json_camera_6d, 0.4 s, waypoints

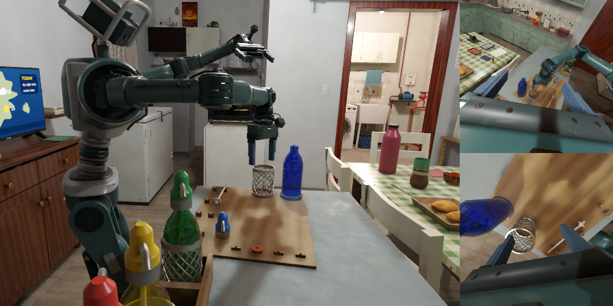R 109 21 1059, -1 98 20, -71 13 -69, 93. L 110 -372 1229, 29 57 -77, -95 5 -32, 110. Base. Camera 421, 2 -97 -23
{"right": {"position": [0.109, 0.021, 1.059], "rotation": [0.707, 0.149, -0.691, -0.707, 0.135, -0.694], "gripper": 0.093}, "left": {"position": [0.110, -0.372, 1.229], "rotation": [0.143, -0.818, -0.557, -0.946, 0.052, -0.319], "gripper": 0.110}, "base": [0.000, 0.000, 0.000]}

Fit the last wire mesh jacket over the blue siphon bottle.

{"right": {"position": [0.122, 0.018, 1.112], "rotation": [0.720, 0.190, -0.668, -0.694, 0.148, -0.705], "gripper": 0.093}, "left": {"position": [0.110, -0.372, 1.229], "rotation": [0.144, -0.818, -0.557, -0.946, 0.051, -0.319], "gripper": 0.110}, "base": [0.000, 0.000, 0.000]}
